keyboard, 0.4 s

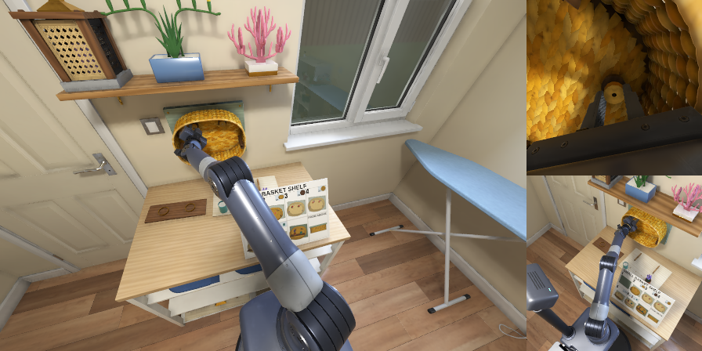R -341 418 792, -26 0 97, -67 -72 -18, 29. Base. Head -14 43. Camera 810, 0 68 73, 100 0 0

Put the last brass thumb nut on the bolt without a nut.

> k1 j1 z15
